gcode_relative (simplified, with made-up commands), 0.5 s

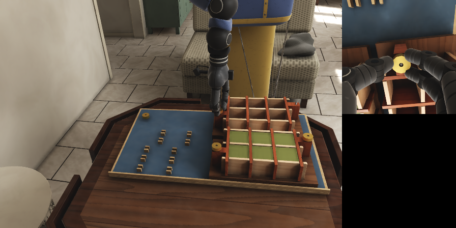R 840 -167 870, 0 0 -100, -98 20 0, 16, tips 0 -20 175, 15 17 177, -15 20 177. Camera 1769 -151 1493, -81 -17 -57, -14 99 -8

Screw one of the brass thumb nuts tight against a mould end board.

G91 G1 X0.0 Y0.2 Z0.1 A0.0 B0.3 C-2.0 S2.3
M100 (thumb) 0.0 -18.7 8.2
M100 (index) 0.0 12.9 4.7
M100 (middle) 0.0 15.3 5.9
